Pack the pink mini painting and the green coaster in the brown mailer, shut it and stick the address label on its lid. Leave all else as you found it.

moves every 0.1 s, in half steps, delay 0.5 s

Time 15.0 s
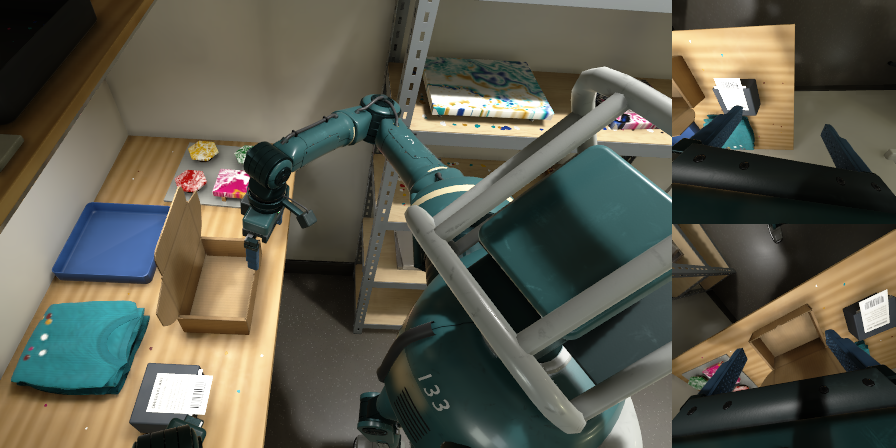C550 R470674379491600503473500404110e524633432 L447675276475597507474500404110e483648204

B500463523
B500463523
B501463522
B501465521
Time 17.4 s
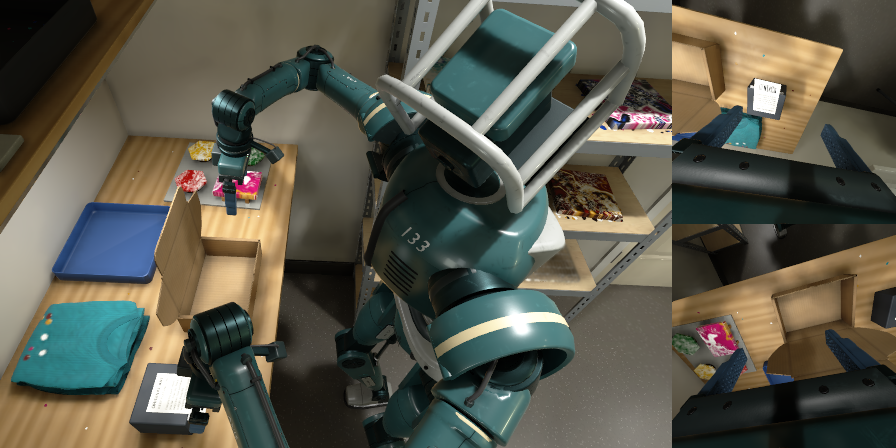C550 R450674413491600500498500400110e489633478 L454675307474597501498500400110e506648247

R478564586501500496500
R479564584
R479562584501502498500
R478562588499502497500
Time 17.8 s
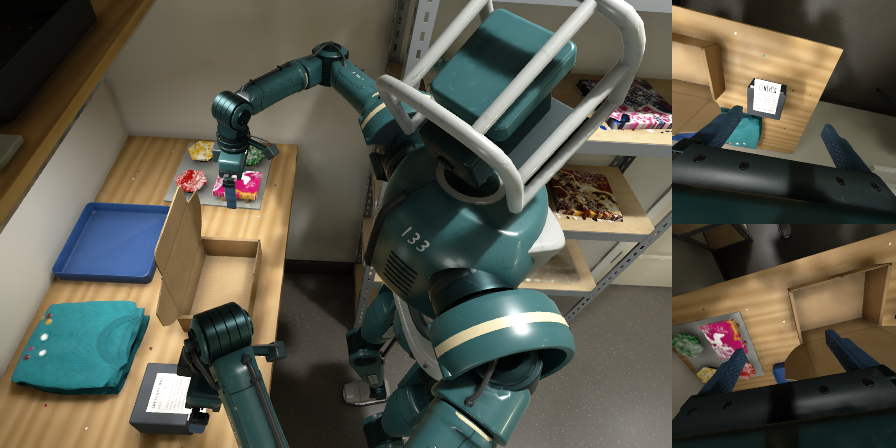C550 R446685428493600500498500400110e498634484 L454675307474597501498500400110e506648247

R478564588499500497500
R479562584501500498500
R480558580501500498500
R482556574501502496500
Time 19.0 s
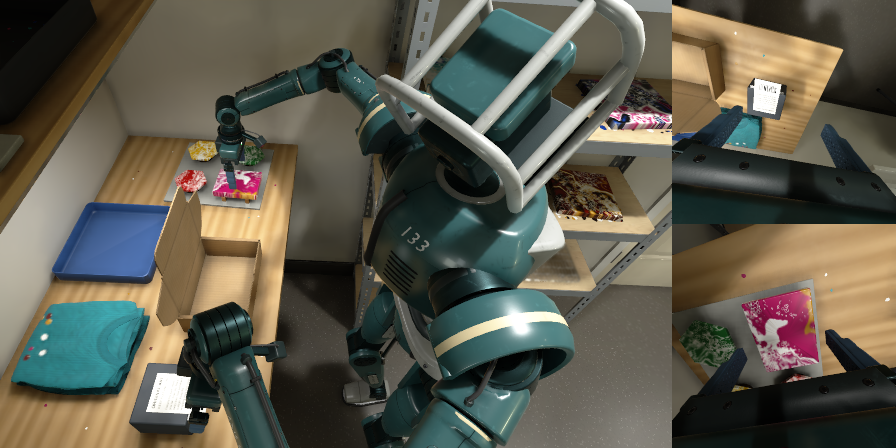C550 R435722478500600500496500400110e504638486 L454675307474597501498500400110e506648247

R496540494500502500500e484514490
R496550494e479514488
R496546499
R498538499
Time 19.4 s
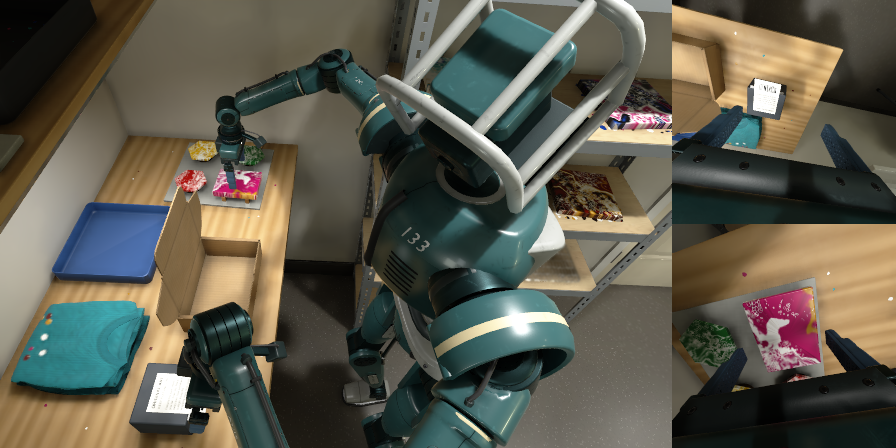C550 R434722478500600500496500400110e503639486 L454675307474597501498500400110e506648247

R502526501
R502514501
hold
hold
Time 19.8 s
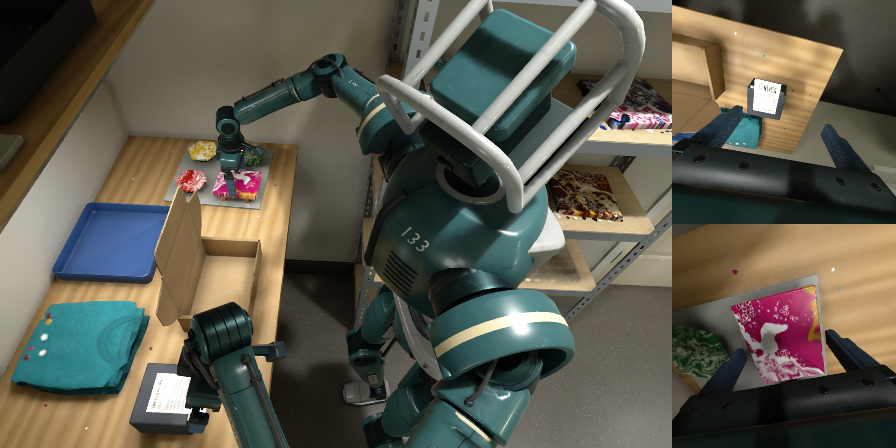C550 R434731477500600500495500400110e501641484 L454675307474597500498500400110e506648247

R500498500500500500484
hold
hold
hold
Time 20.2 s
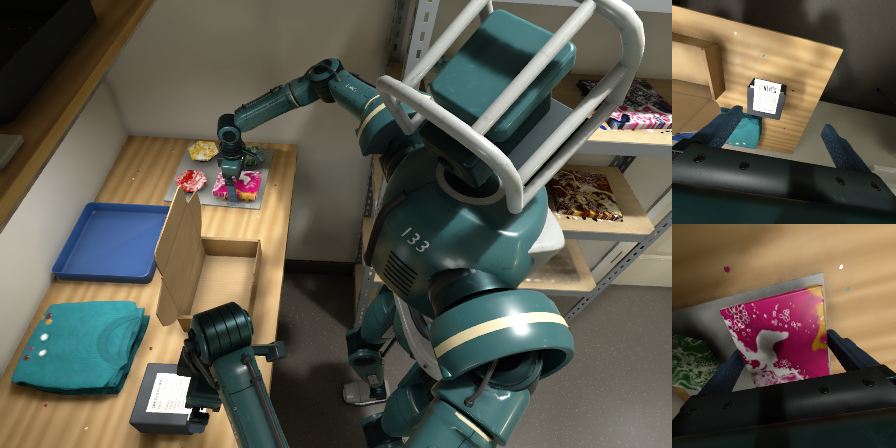C550 R434736477500600500495500400110e499644483 L454675307474597501498500400110e506648247

hold
hold
hold
hold
R500476500
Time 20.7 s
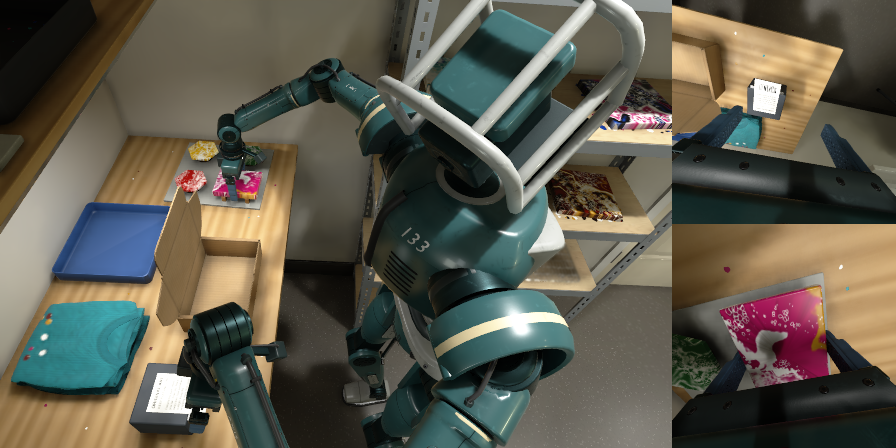C550 R434736477500600500495500400099e499644483 L454675307474597501498500400110e506648247

R501448498
R502428484
R506424464
R510448436
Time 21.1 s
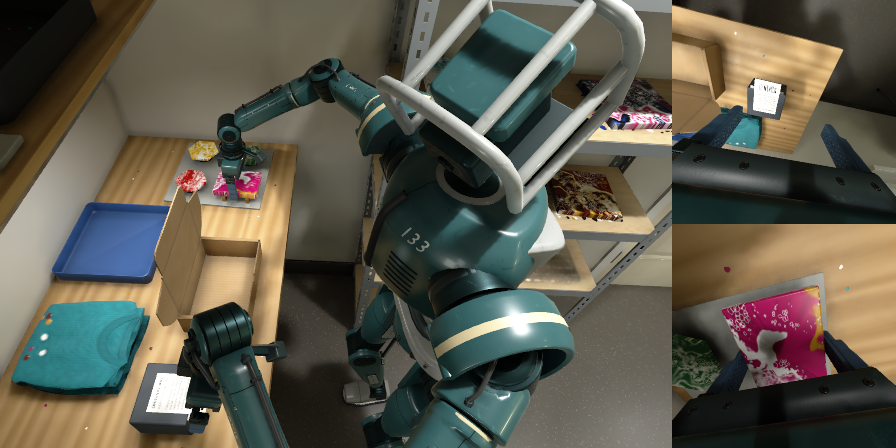C550 R434735477500600500495500400095e499644483 L454675307474597501498500400110e506648247

R514478412501498498500
R516496400
R516500395498498499500
R517500396498498499500
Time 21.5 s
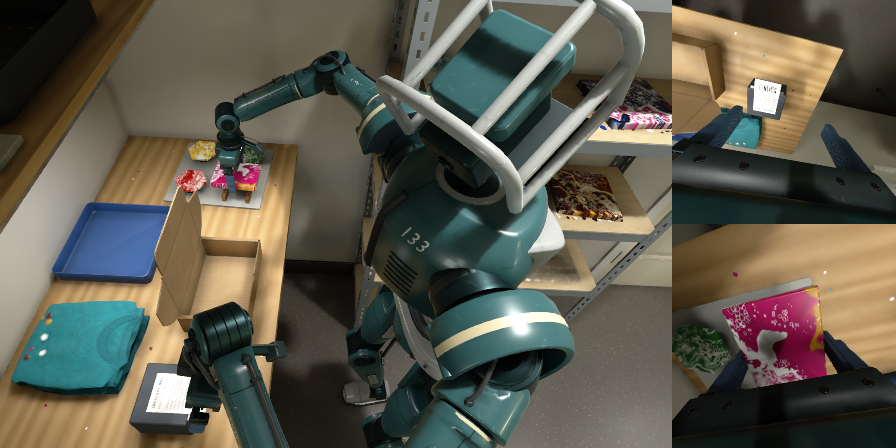C550 R434723475499600500495500400095e502640485 L454675307474597500498500400110e506648247

R517500398501498498500
R514500395e461518473
R509500397498498499500e454518467
R507502396498496499500
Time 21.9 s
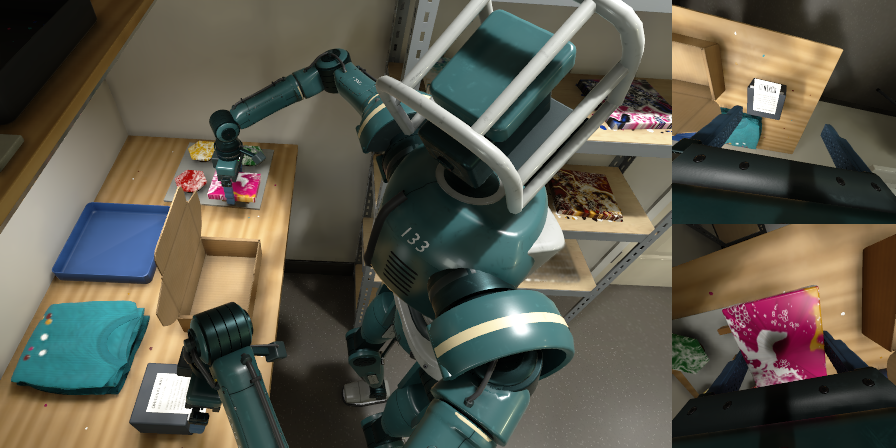C550 R437719455500600500496500400095e502638485 L454675307474597500498500400110e506648247

R502504397
R498502397500498500500
R495502399500498500500
R495502401498498499500
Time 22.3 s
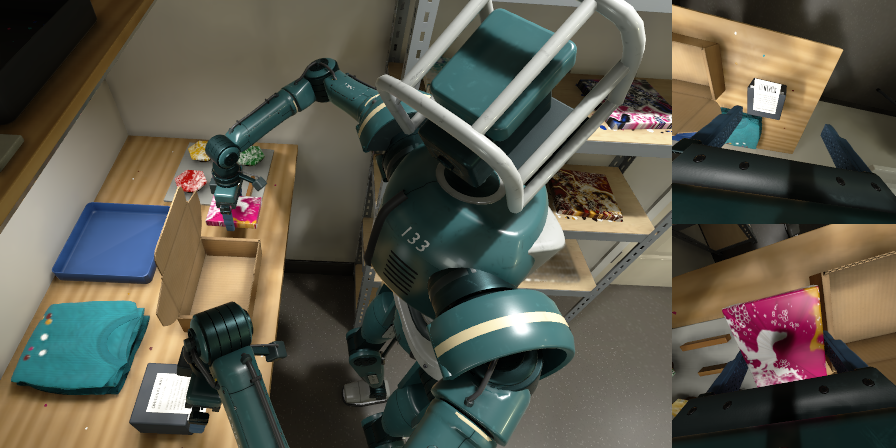C550 R440719432501600501497501400095e495642481 L454675307474597500498500400110e506648247

R493502406e453520435
R495502428500498500500e463510447
R497500448
R499500474
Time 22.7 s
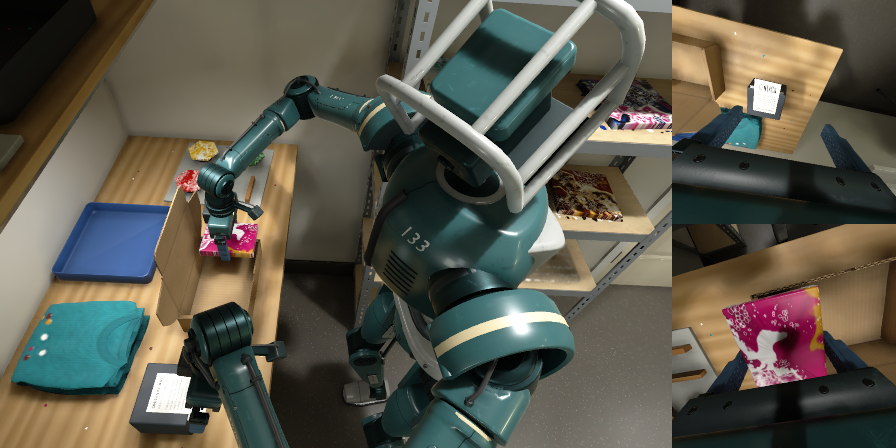C550 R441719409501600500499500400095e484648471 L454675307474597500498500400110e506648247

hold
R500500500
hold
R500502500
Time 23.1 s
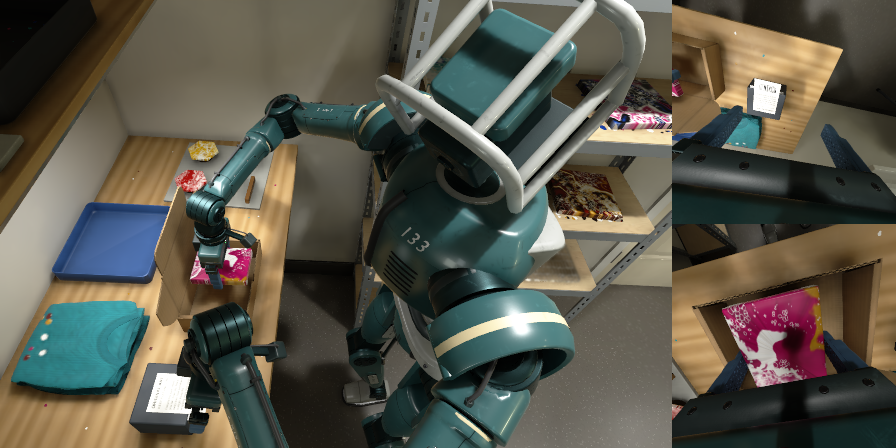C550 R439720391501600500501500400095e474653457 L454675307474597500498500400110e506648247

R497522503
R495544507
R496558505
R498564499
R498562499
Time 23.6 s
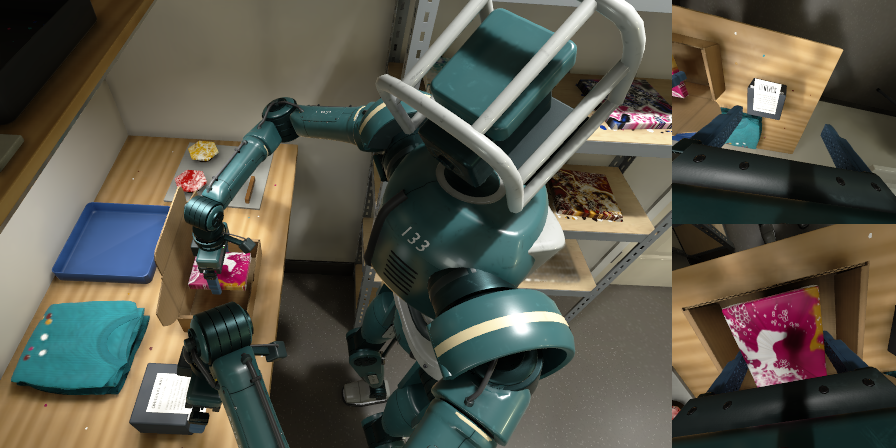C550 R439720389501600500501500400095e473654455 L454675307474597500498500400110e506648247

R500554500
R500540500
R500528500500500500515
R500514500
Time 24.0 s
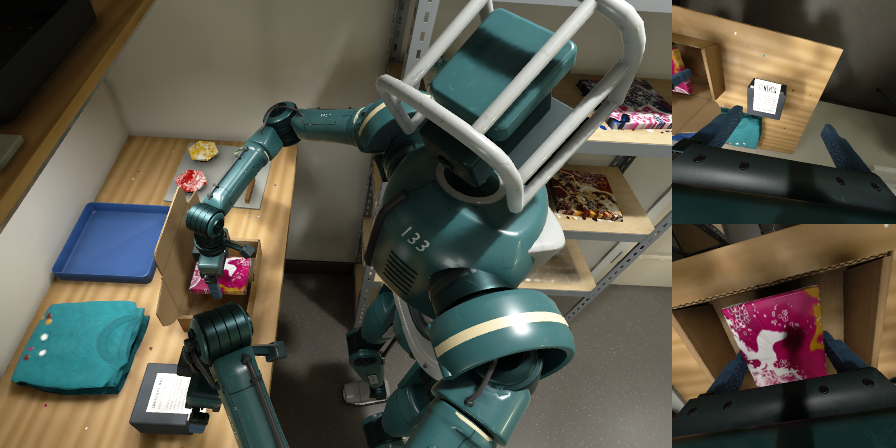C550 R439728390501600500501500400095e474657454 L454675307474597500498500400110e506648247

hold
hold
hold
hold
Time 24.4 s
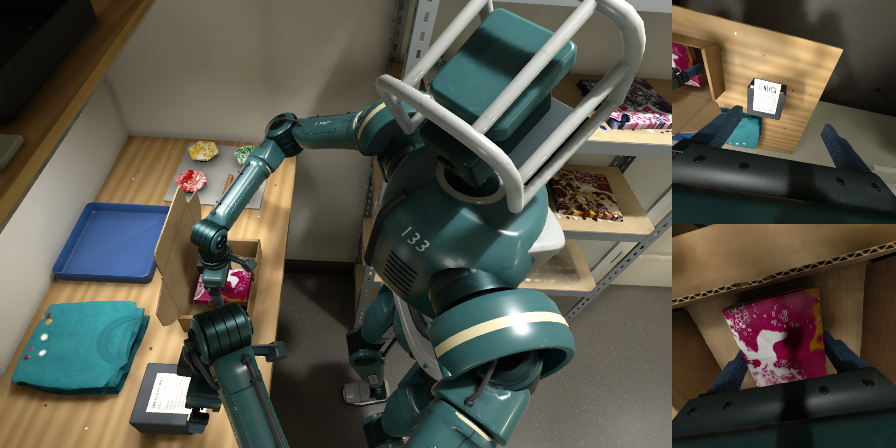C550 R439740390501600500501500400095e475662451 L454675307474597500498500400110e506648247

hold
R503478503
R505448504e496474518
R506418500e491460520
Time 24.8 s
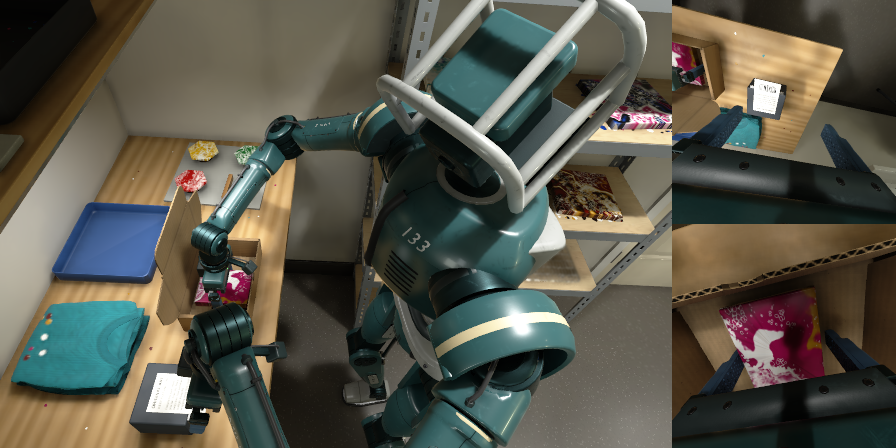C550 R438741389501600500501500400109e474663450 L454675307474597501498500400110e506648247

R509404505
R505414534500502500500
R502440566
R500472591
R497496605500502500500
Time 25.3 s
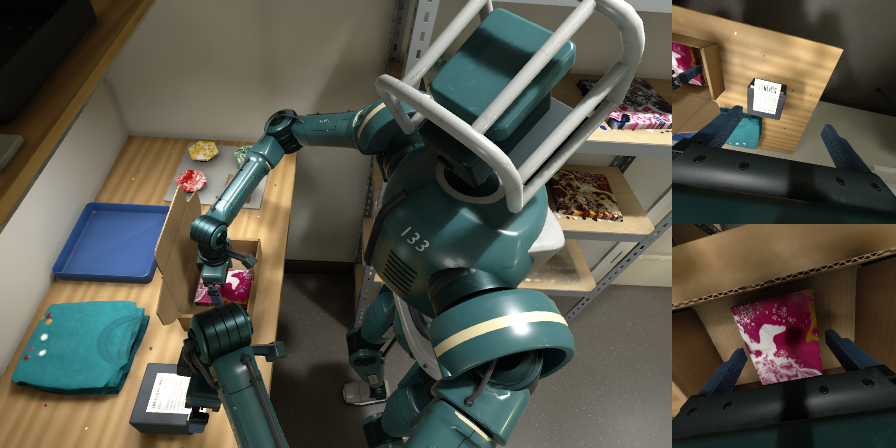C550 R439731390501600500501500400110e474658453 L454675307474597500498500400110e506648247

R497510611
R497510611500502500500
R497510611500504500500
R498510609
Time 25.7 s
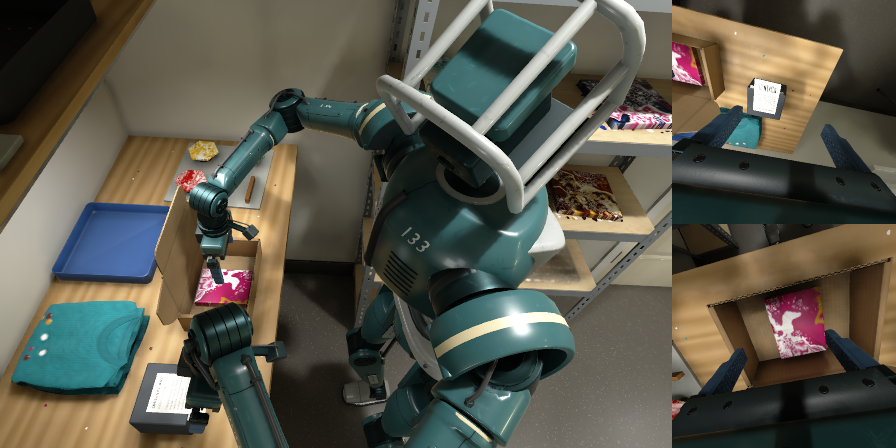C550 R440717399501600500500500400110e476651461 L454675307474597501498500400110e506648247

R498508608500502500500
R496508609
R496508609502502501500
R498510609502504501500
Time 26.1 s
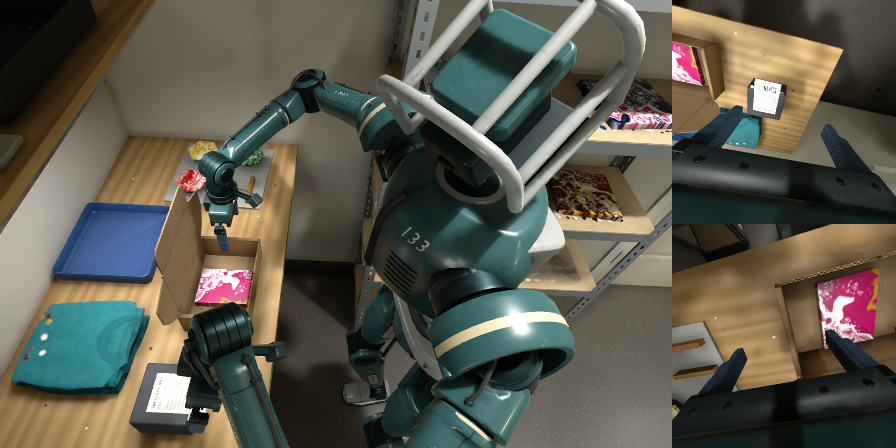C550 R439719424501600500498500400110e488646475 L454675307474597501498500400110e506648247

R498510609
R497508611500502500500
R496508607
R496508607502502501500
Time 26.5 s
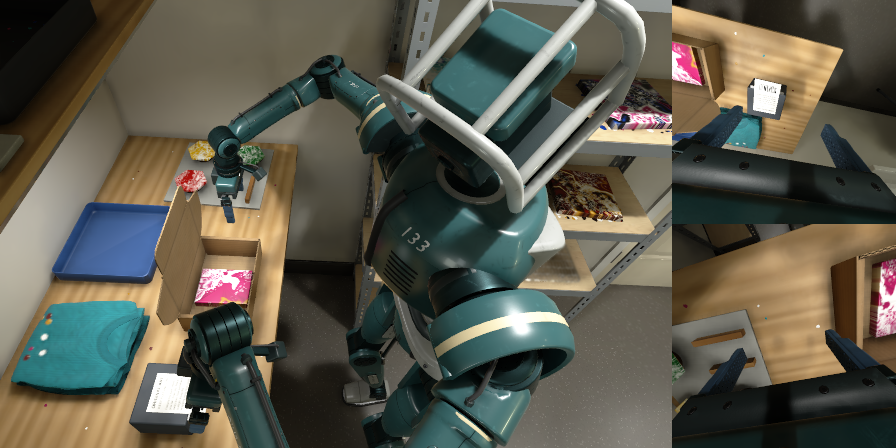C550 R439721448501600500497500400110e499641483 L454675307474597501498500400110e506648247

R498508608501504503500
R498508609e496498499
R498508601500502500500
R496506590
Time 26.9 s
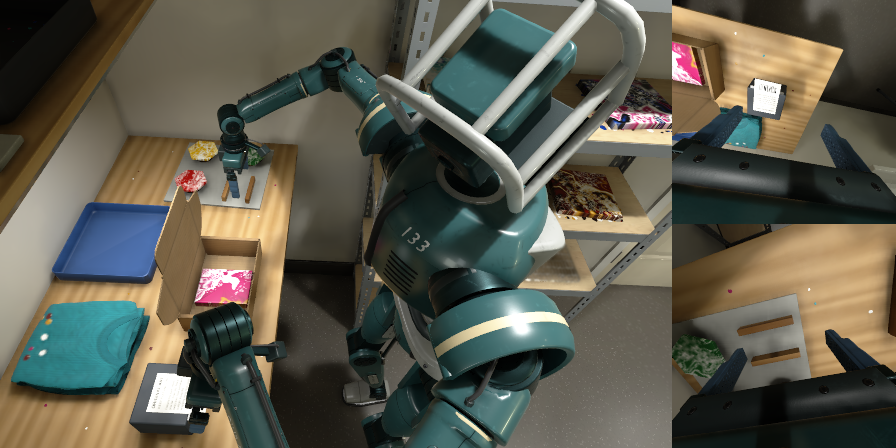C550 R438723472501600500495500400110e505638486 L454675307474597501498500400110e506648247

R498508573
R498506559502502501500
R499502534
hold
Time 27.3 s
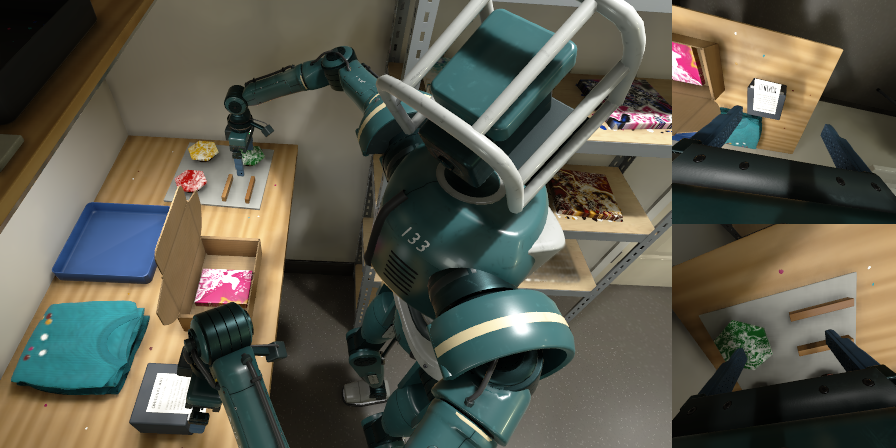C550 R438724496500600500493500400110e506638487 L454675307474597501498500400110e506648247

R500500500
hold
R502504501
R500516500500496500500
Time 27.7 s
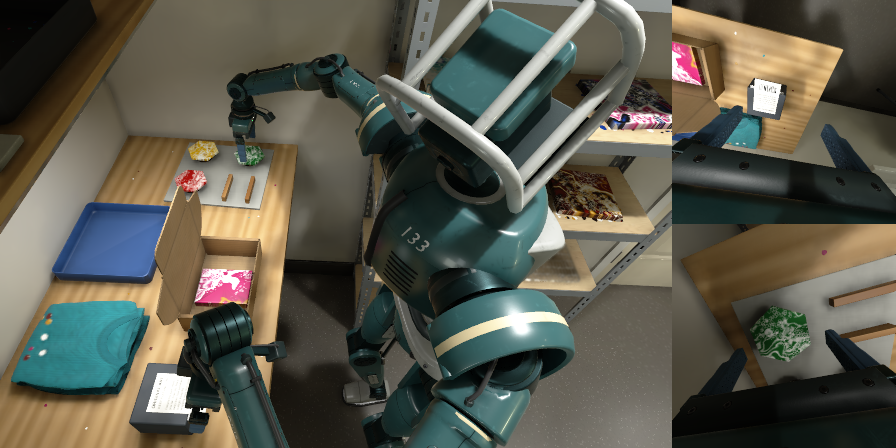C550 R437726511500600500492500400110e501641484 L454675307474597501498500400110e506648247

R500530500500490500500
R501536498
R501536498
R500528500
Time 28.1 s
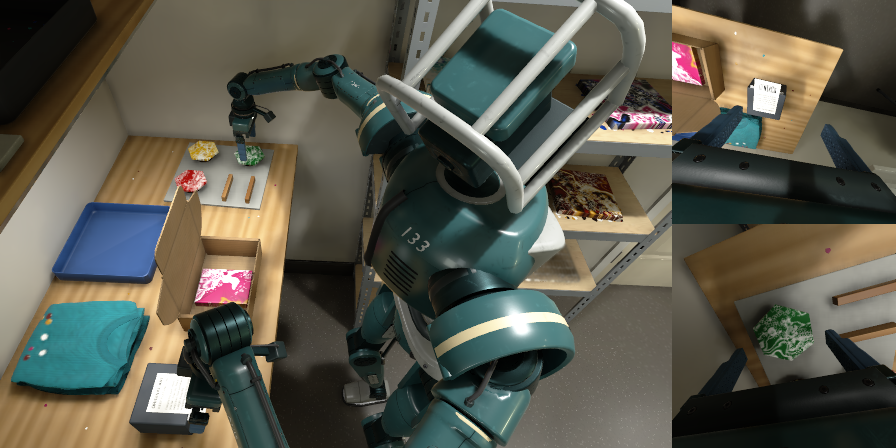C550 R437726512500600500492500400110e501642484 L454675307474597501498500400110e506648247

R498520499
R500510500
hold
hold
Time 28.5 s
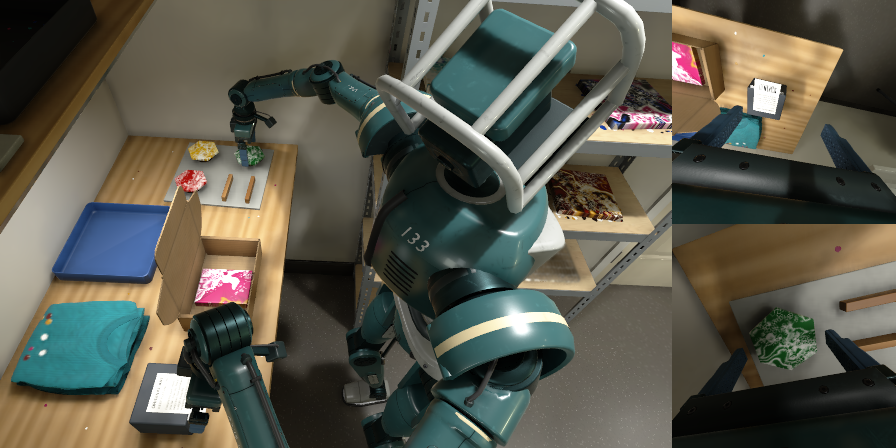C550 R437732511500600500496500400110e499645482 L454675307474597501498500400110e506648247

R500500500500500500471
hold
hold
hold
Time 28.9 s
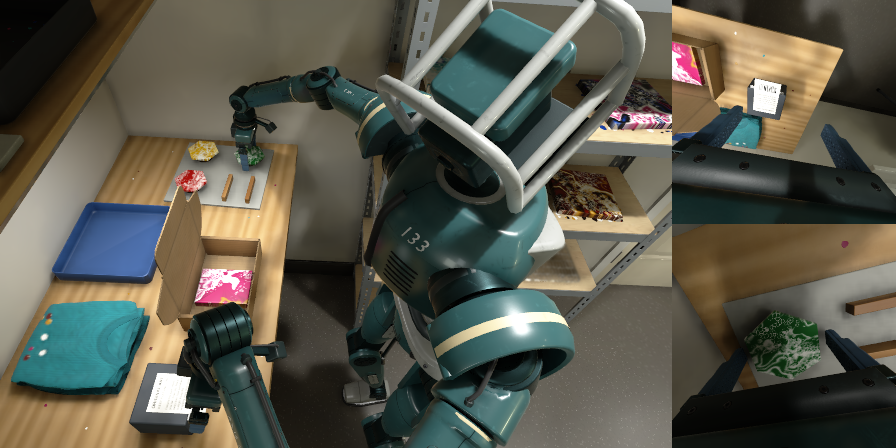C550 R437736511500600500496500400110e497648481 L454675307474597501498500400110e506648247

hold
hold
hold
hold
R499476502
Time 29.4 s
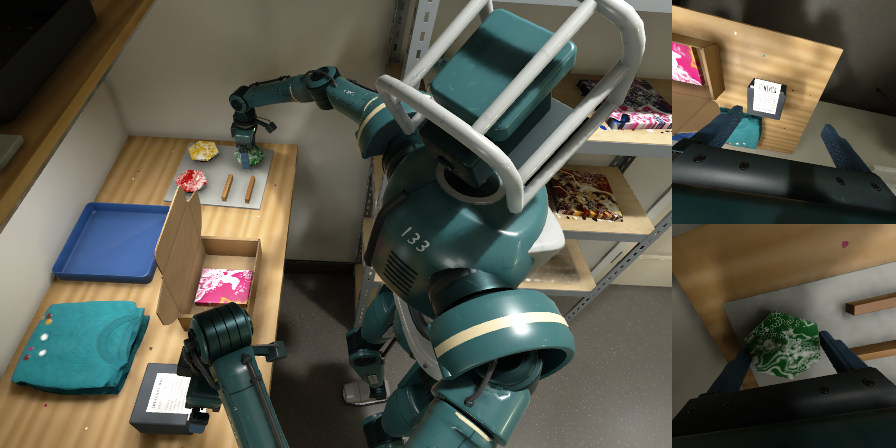C550 R437736511500600500496500400090e497647481 L454675307474597501498500400110e506648247

R501448498
R503426486
R502420469
R500444439
R499474411498498499500
R502492397
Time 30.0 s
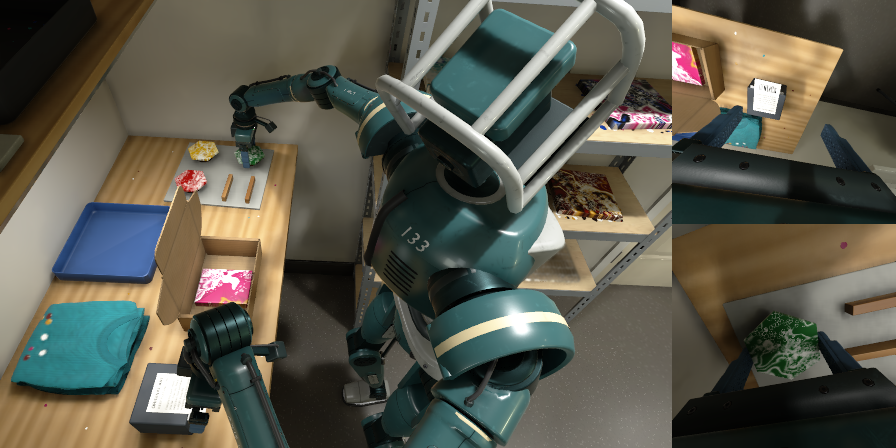C550 R437732511500600500496500400086e499644483 L454675307474597500498500400110e506648247

R502500397
R503502395
R501500394501498498500
R501500394e479502493
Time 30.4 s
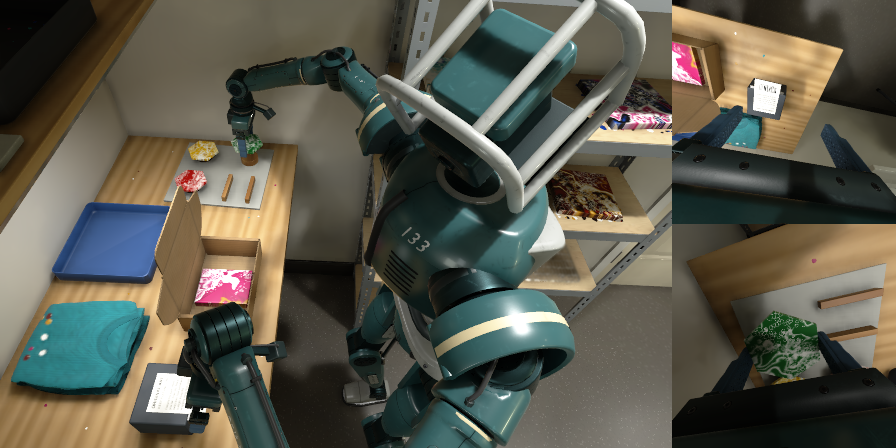C550 R437719504500600500496500400086e506637487 L454675307474597500498500400110e506648247

R500500396e478504490
R501500394
R504502398
R502500399498498499500
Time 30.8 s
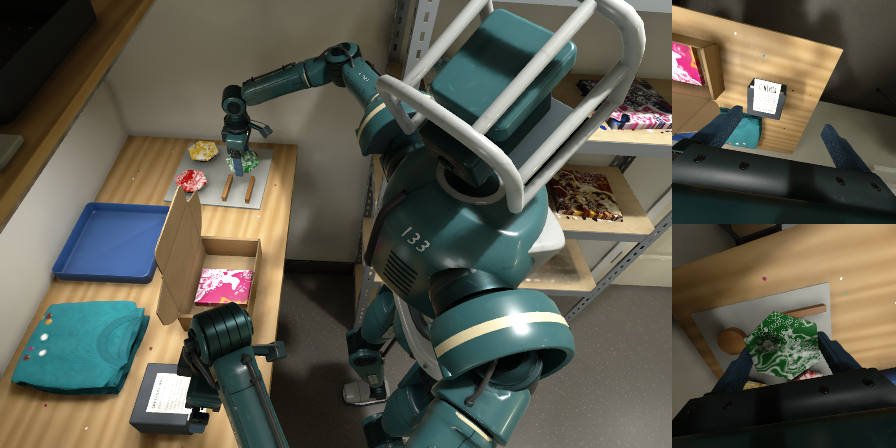C550 R438719481500600500497500400086e508636488 L454675307474597500498500400110e506648247

R502500397
R501500394
R503500395
R502500397e449522459
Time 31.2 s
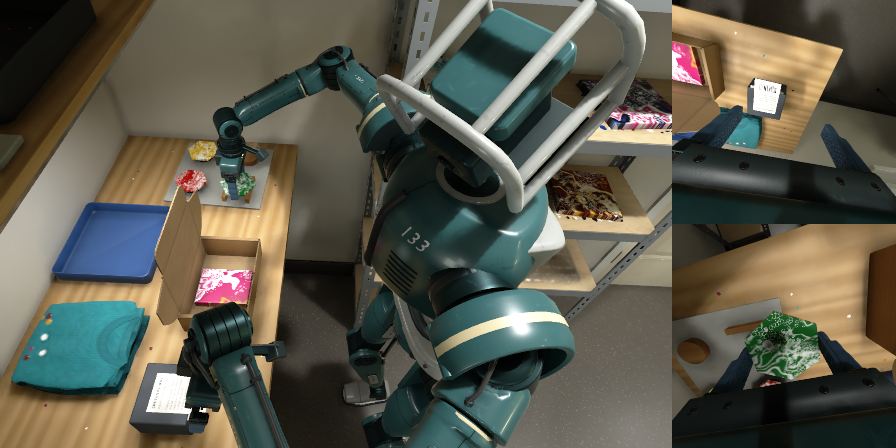C550 R438719458500600501498501400086e503637486 L454675307474597501498500400110e506648247

R500498396500498500500
R502498399
R503500399
R501500405
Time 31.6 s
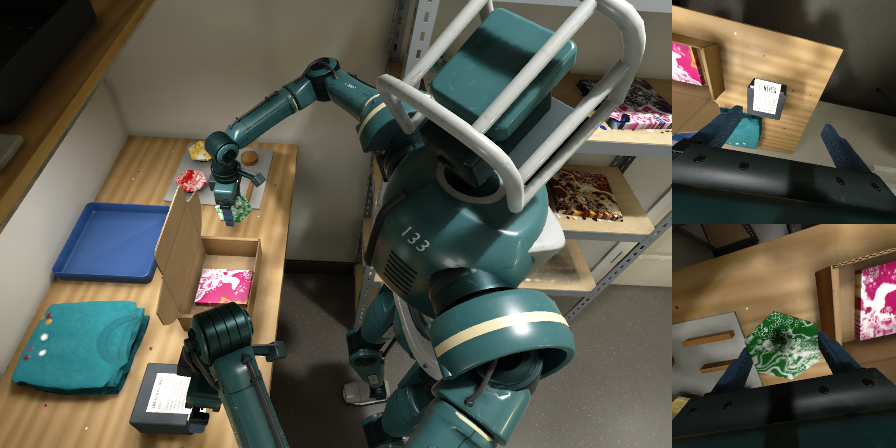C550 R439719432500600500498500400086e492644478 L454675307474597500498500400110e506648247

R501500418
R502500429498498499500
R501500443
R500500470500500500500e485500478
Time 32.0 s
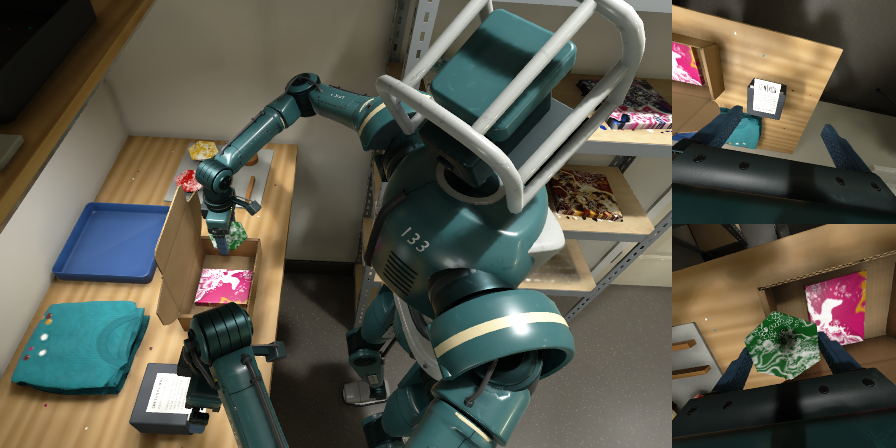C550 R439719413501600501499501400086e484648470 L454675307474597500498500400110e506648247

R501500490
R500498500
hold
R499504502
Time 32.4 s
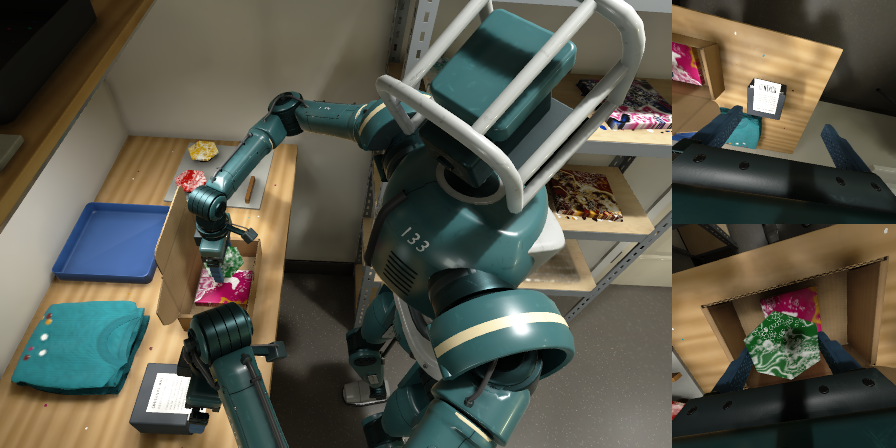C550 R440719392501600500500500400086e474654457 L454675307474597500498500400110e506648247

R495526502
R492548504499500502500
R495560502
R497562501
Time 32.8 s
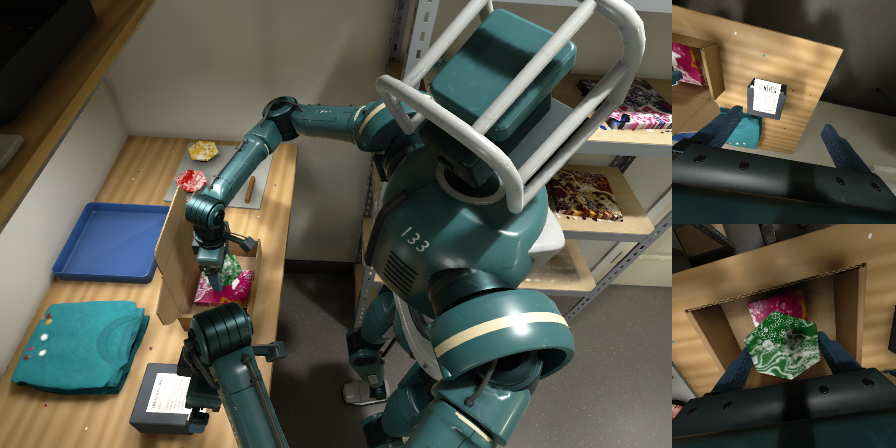C550 R440719389501600500500500400086e473653455 L454675307474597500498500400110e506648247

R498548499
R500534500500500500516
R502516501
hold
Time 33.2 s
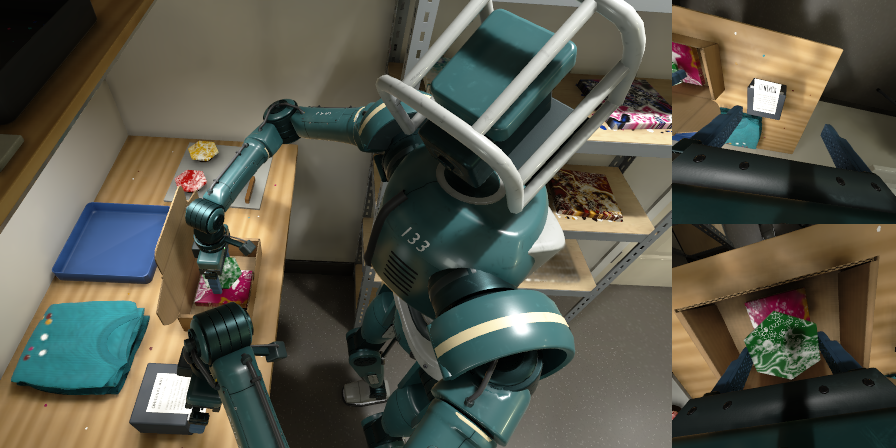C550 R439724390500600500500500400086e474655455 L454675307474597501498500400110e506648247

R500500500
hold
hold
hold
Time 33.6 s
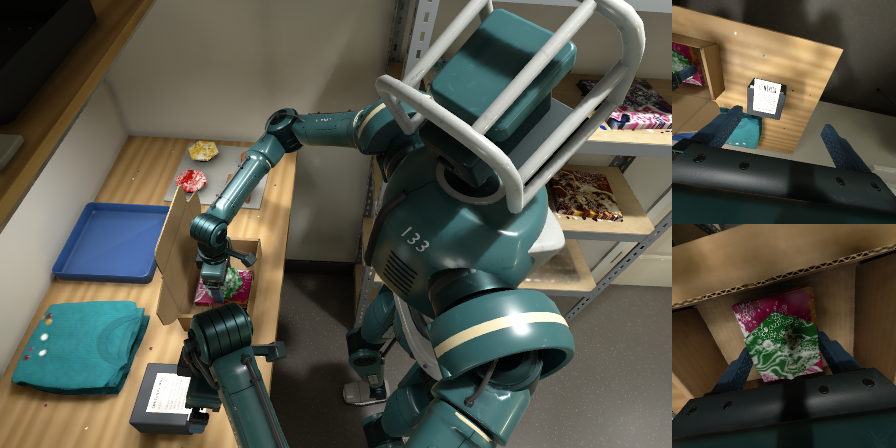C550 R439736390500600500500500400092e475660453 L454675307474597500498500400110e506648247

hold
R504474501500498500500
R509444505499494502497 L499500502500502500495
R512422513499488502500e501460532 L492502512500510500500
R514410520499480502489e504452537 L483504524500520500489
R508420532497472501500 L477504530498528499500
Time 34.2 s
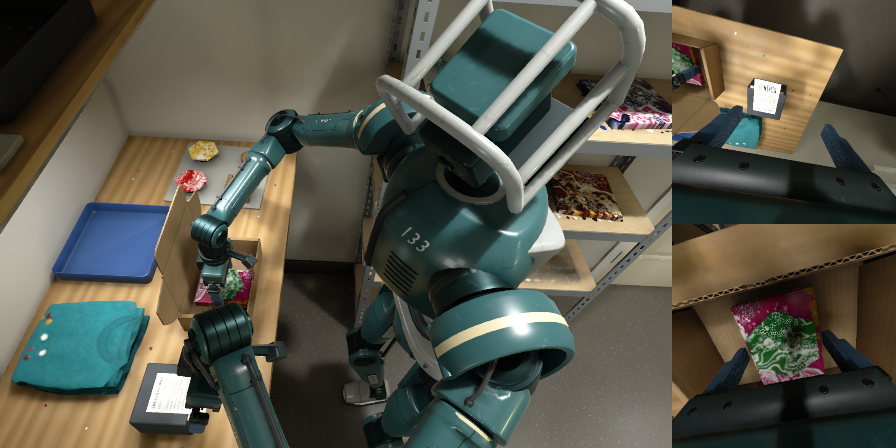C550 R439736390500600500500500400102e475660453 L454675307474597501498500400110e506648247

R503440541497466501488 L475504534498532499493
R501452545497464503500 L472506539500534500500
R497460544497464503488 L469506540500534500492
R497464544497464503500 L469506540498536499500
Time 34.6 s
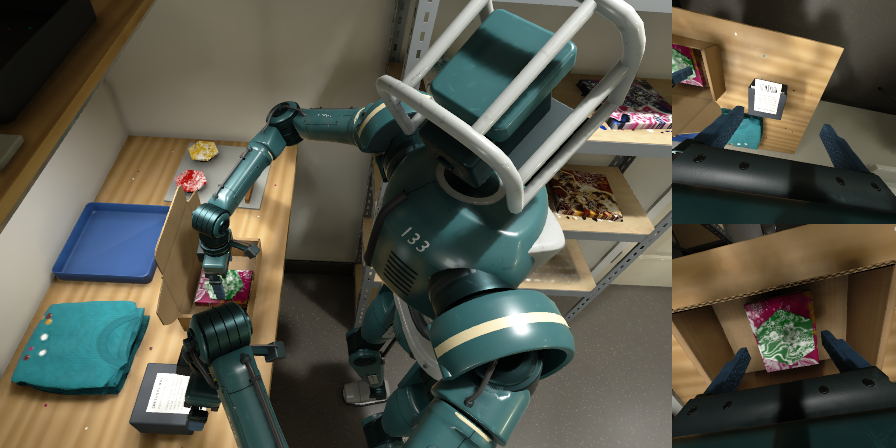C550 R440725391499600499505499400099e475655457 L453675308474597501495500400105e505648248

R497464545497464503488 L469506540498538499493
R497464545496464505500 L471506541500538500500
R497464544496464505488 L471506541500536500493
R497464544497462503500 L471508541500536500500
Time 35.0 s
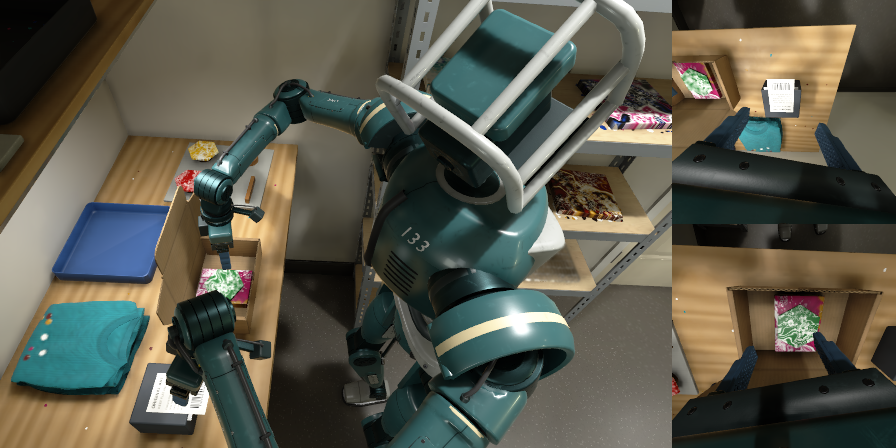C550 R441710401497600496532497405075e481646469 L447676316476597508468500405088e499648254

R496464543497462503490 L471506541500536500493
R492466540497464503500 L470506538498536499500
R489468537497464503494 L470506538498536499492
R484472533496464505500 L471506541500536500500
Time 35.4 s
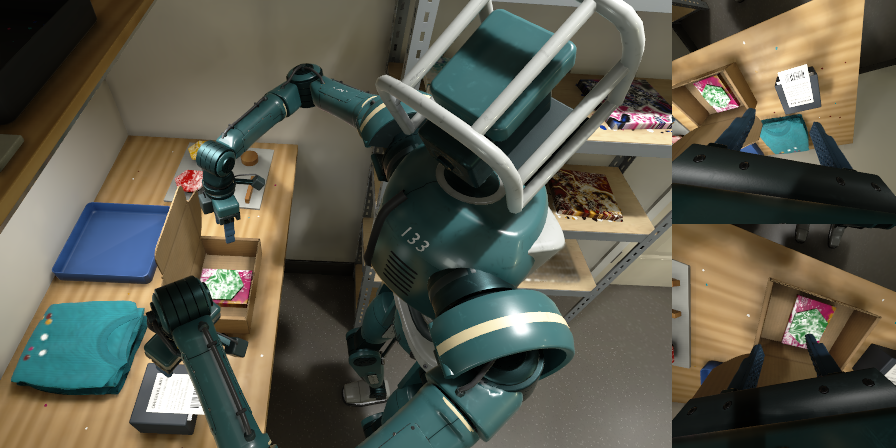C550 R441703410496600493554496416058e486642475 L441678324479597513446499416077e495648260

R480472527496464505496 L471506541500538500493
R474476519499462504500 L472506539498536499500
R468480514499462504500 L470506538498536499493
R460484505496464505500 L470506538500536500500
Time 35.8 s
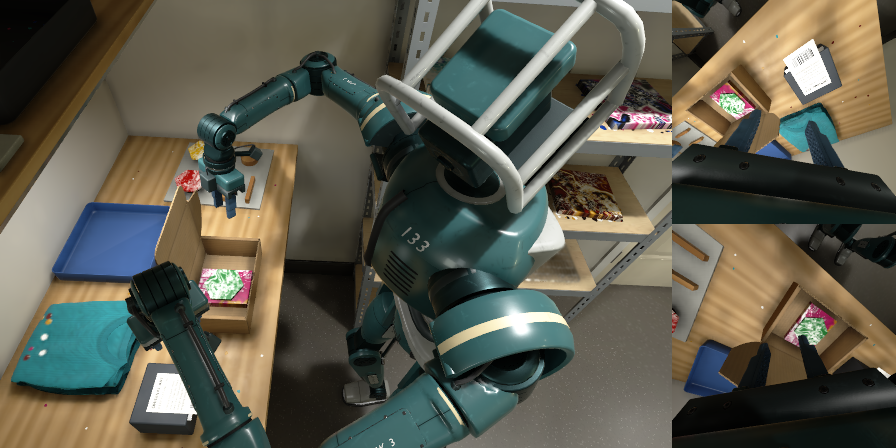C550 R439695419496599489575496434040e493637480 L434679333484597517425499434062e489647268

R456484499496464505500e471494481 L472506537500536500494
R453486496497464503500e467494478 L473506535499534502500
R457490496497468503500e468500476 L477504530499530502496
R465492496499474504500e474508478 L480504527498526499500
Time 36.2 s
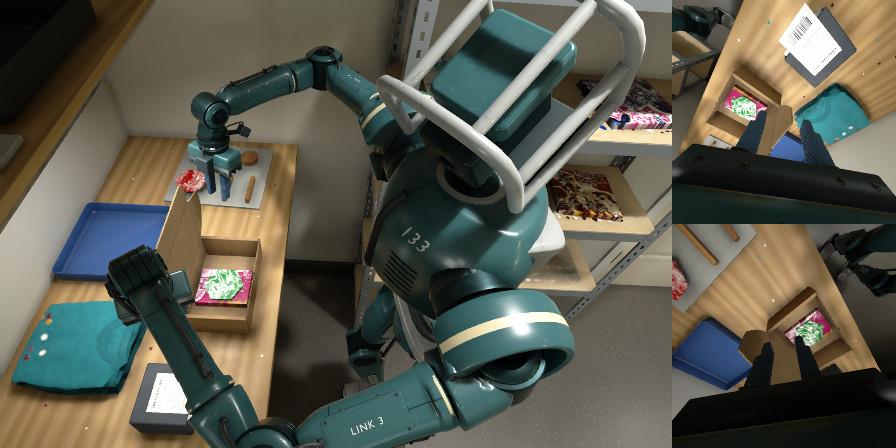C550 R435688425497599485591497458030e494635482 L428680342491597521409500458047e484645278

R475494498499482504500e482502485 L484502522498520499500
R488498498499490502500e490498492 L492502512500512500500
Re495502496 L497500503
hold
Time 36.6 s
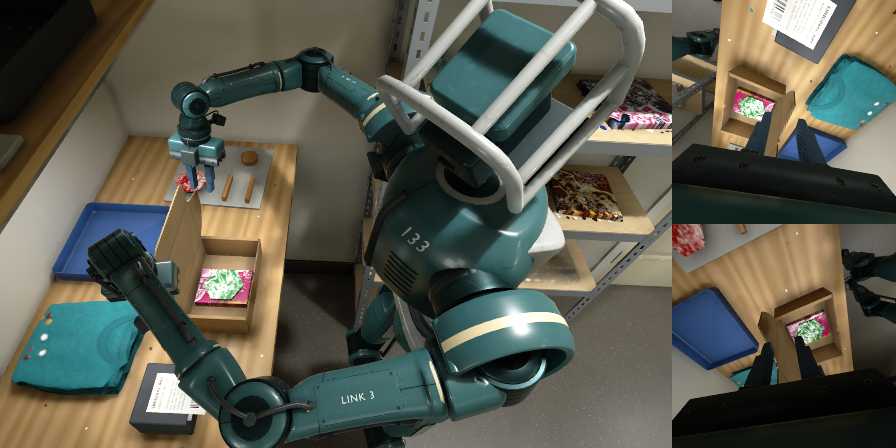C550 R425685425499598481599498485030e488635478 L422682350497597522401500484034e480642291

hold
R499522497 L502522507500502500500
R498544493 L504544514
R497550490 L503548516499502497500
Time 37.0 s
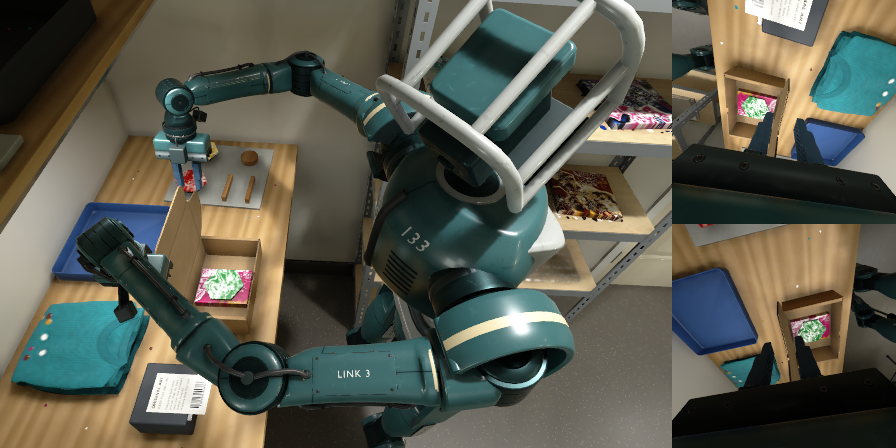C550 R420684425500598479600500500030e484635474 L418683355501598522400501500030e479639300

R498540493 L500540511
R499522496 L501524504500500500500
L501508503
R500500500
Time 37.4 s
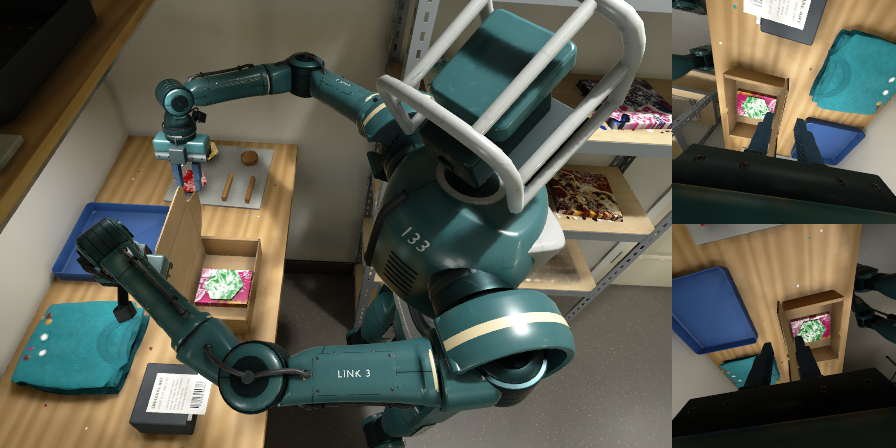C550 R420685424500598479600500500030e484636474 L418684356501597522400501501030e479640300

R500500500500500500470 L500500500500500500470
hold
R500500500
hold
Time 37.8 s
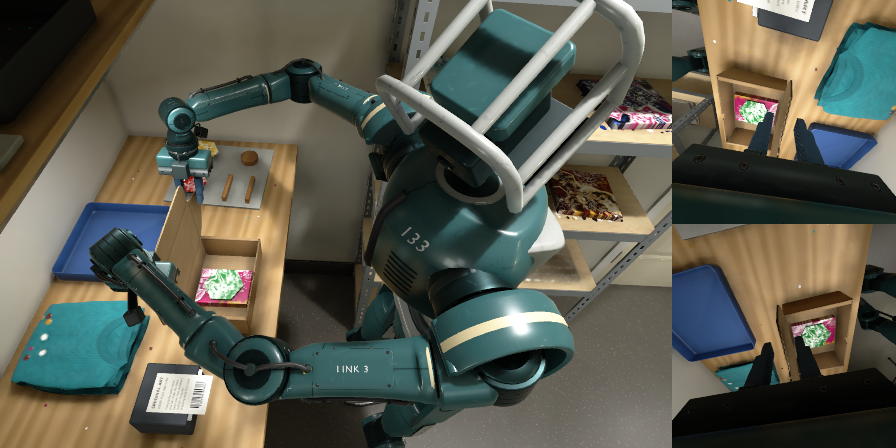C550 R419694423500598479600500500030e483639473 L419693358502598522400502502030e480643304

hold
hold
hold
hold
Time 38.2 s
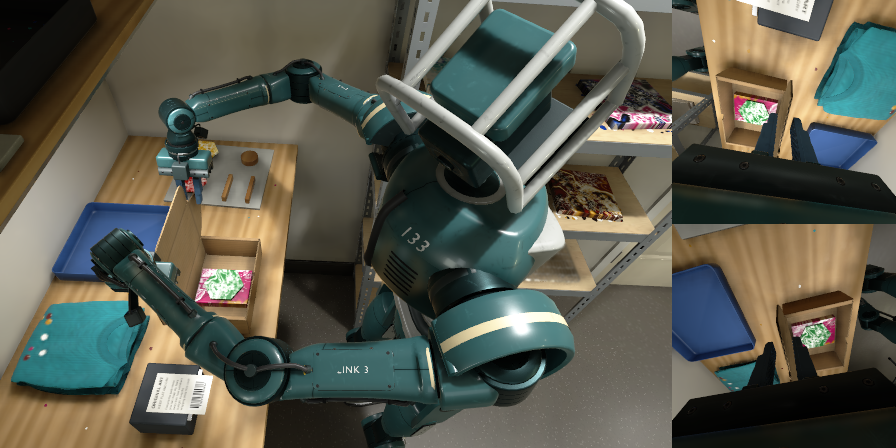C550 R419694423500598479600500500020e483639473 L419693358502598522400502502015e480643304

R502500501500512500500 L502498501500488500500
R504500499500524500500 L506500500500478500500
R506500500500530500500 L508500501500470500500
R507500498500534500500 L508500501500466500500e501504479
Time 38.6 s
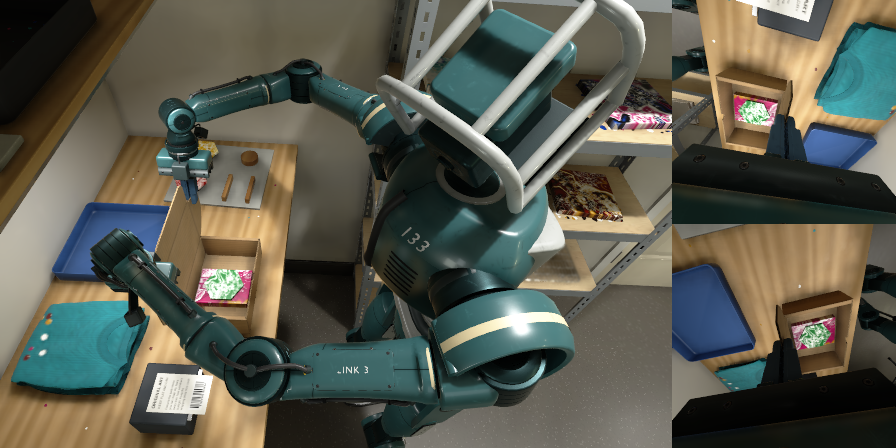C550 R420694423500598479600500500002e483639473 L419693358502598522400501501002e480643303

R507500498500536500500 L508500503501464498500
R507500498500536500500 L508500503501464498500
R507500498500536500500 L507500505500464500500
R508500496500536500500 L507500505500462500500
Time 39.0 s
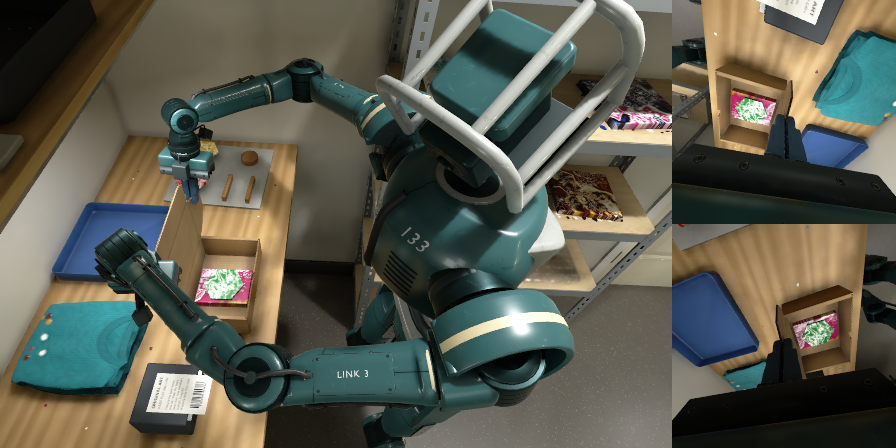C550 R420694423498598480599500488002e484639474 L420693358499598522400501490002e480644302

R508500496499538502500 L509500505500462500500
R508500496499538502500e508494507 L509500505500464500500
R506500494500536500500 L509500505501464498500
R506500494500536500500 L507500505501464498500
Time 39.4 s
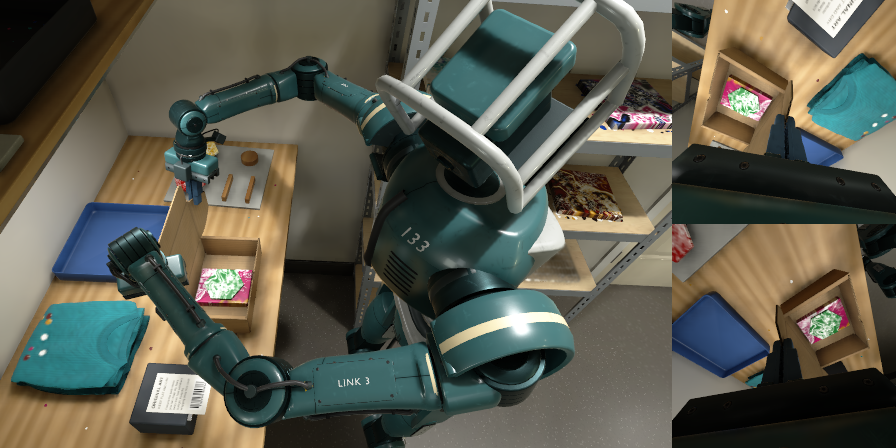C550 R422694422492598481593500462002e487639476 L421693359494598520407502464002e480646298

R506500494497536501500 L506500506500462500500
R506500494497536501500 L506500506500462500500
R506500494499536502500 L508500507502464501500e499500502
R506502494499536504500 L508500507502464501500e500498500
